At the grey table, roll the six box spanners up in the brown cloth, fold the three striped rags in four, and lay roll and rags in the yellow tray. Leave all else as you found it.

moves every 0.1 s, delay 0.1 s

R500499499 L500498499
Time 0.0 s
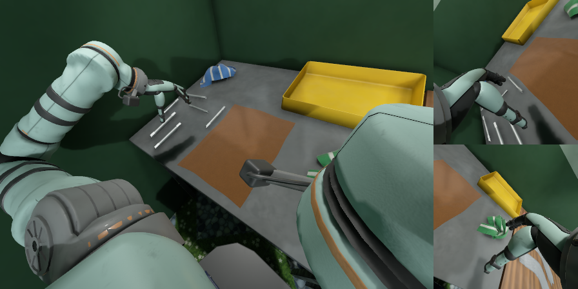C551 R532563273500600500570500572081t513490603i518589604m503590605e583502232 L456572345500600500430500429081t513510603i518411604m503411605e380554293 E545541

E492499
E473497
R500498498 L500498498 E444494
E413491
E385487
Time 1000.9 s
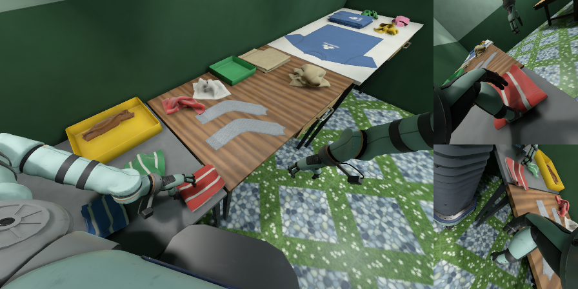C555 R575632307523597494406524526053t513507604i518572606m503572605e605522273 L469637297525597493423515438057t513495604i517426605m503426605e382554290 E514549

L500508499
L500509499
L500509499
L500509499
L500507499
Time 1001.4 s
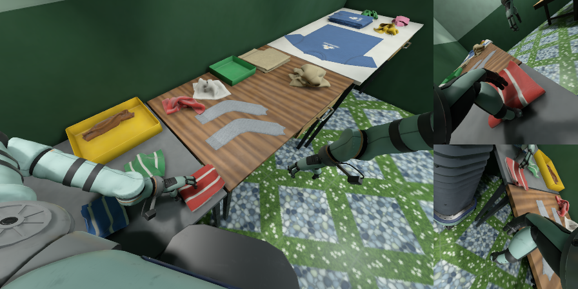C555 R575632307523597494406524526053t513507604i518572606m503572605e605521273 L470642297525597493423515438057t513495604i517426605m503426605e383558290 E514549

L500505500
L500504499
L500503499
L501502499
L501503499
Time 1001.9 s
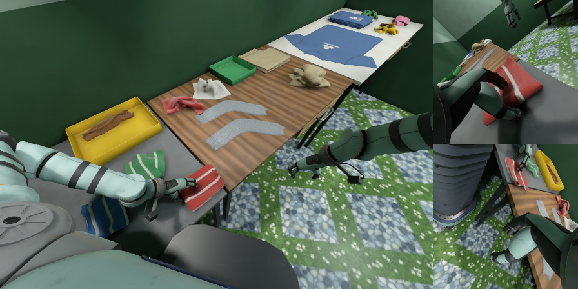C555 R575632307523597494406524526053t513507604i518572606m503572605e605521273 L470646297525597493423515438057t513495604i517426605m503426605e384561290 E514549

hold
L500504499
L500504499501500499500t500500501
hold
hold
hold
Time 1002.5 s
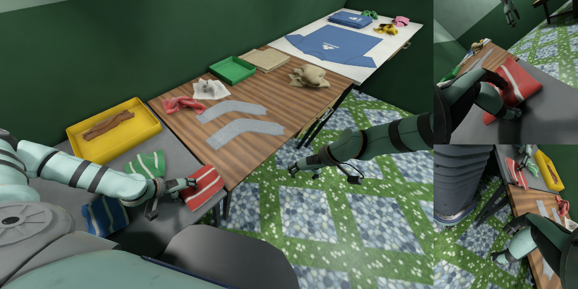C554 R575632307523597494406524526053t513507604i518572606m503572605e605522273 L469646297524597493423514438056t513495605i517426605m503426605e384561291 E514549

L502504500t500498500i500503500m500503500
L503504501t500496500i500506500m500505500
L503504502m500505500
L503504502i500505500m500505500
L504504502i500505500m500505500
L505504502i500505500m500505500
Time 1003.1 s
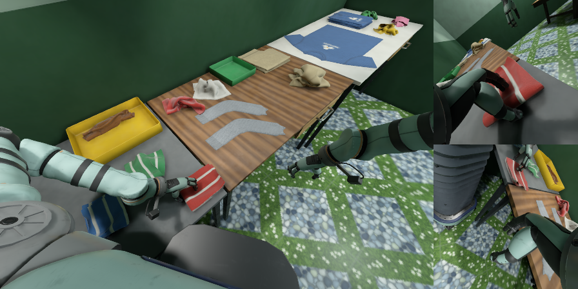C554 R575632308523597494406524526053t513507604i518572606m503572605e605522274 L470646298524597492423514438054t513498604i517432605m504431605e385561293 E514549

L505504502t500497500i500505500m500505500
L505504503t500497500i500505500m500505500
L505504503t500497500i500505500m500505500
L505504502i500504500m500505500
L505504502i500504500m500505500
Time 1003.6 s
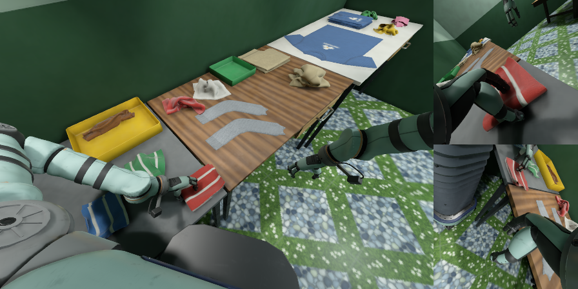C554 R575632308523597494406524526053t513507604i518572606m503572605e605522274 L472646299523597492423513438049t514501604i517439605m504439605e386561294 E514549

L504504502i500504500m500505500
L504504502i500504500m500505500
L504504502i500504500m500505500
L504504502i500504500m500505500
L504504502i500504500m500505500
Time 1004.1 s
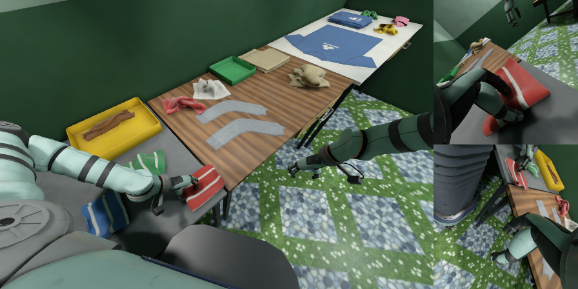C554 R575632308523597494406524526053t513507604i518572606m503572605e605522274 L473646300523597492423513438042t514501604i517446605m504447605e388561296 E514549

L505504502i500505500m500505500
L505504502i500505500m500505500
L504504502i500505500m500505500
L504504502i500505500m500505500
Li500505500m500505500
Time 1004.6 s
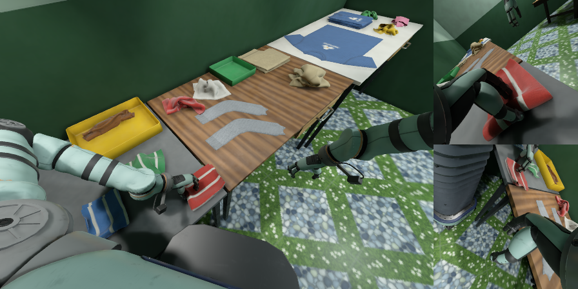C554 R575632308523597494406524526053t513507604i518572606m503572605e605522274 L475646301523597492423513438035t514501604i517452605m504454605e389562297 E514549

Li500505500m500505500
Li500506499m500505500
Li500506498m500505499
Lt499489500i500505498m500503498
Lt500475499i499511495m500506496
